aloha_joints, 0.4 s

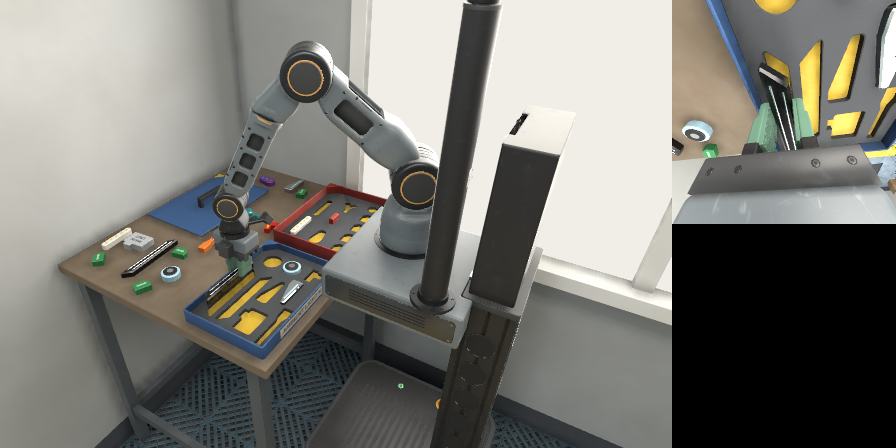R joints -28 40 114 1 26 -62, 416 194 890, -1 0 -100, -100 0 1, 23. Torso joints 587. Base. Camera -226 857 1606, 41 -73 -55, -87 -50 1
[-0.496, 0.701, 1.997, 0.016, 0.448, -1.090, 0.24, 0.587, 0.000, 0.000, 0.000]

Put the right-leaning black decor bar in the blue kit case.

[-0.500, 0.738, 1.986, -0.005, 0.423, -1.067, 0.00, 0.587, 0.000, 0.000, 0.000]
